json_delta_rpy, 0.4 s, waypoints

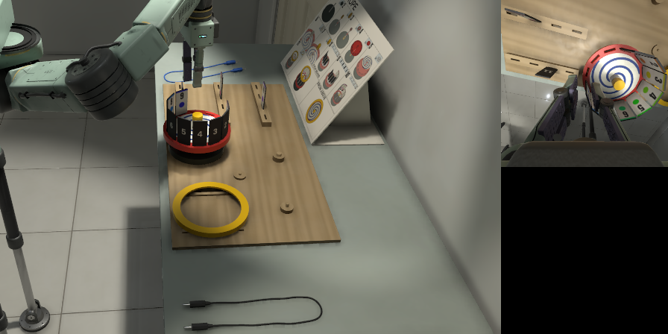R 614 38 161, 0 0 -100, 23 -97 0, 22. Base. Camera 510 -1135 826, 17 77 -61, 99 -15 9

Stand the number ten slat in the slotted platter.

{"arm": {"position": {"x": 74.7, "y": 35.0, "z": -14.5}, "rotation": {"roll": 0.0, "pitch": -0.2, "yaw": -41.5}}}
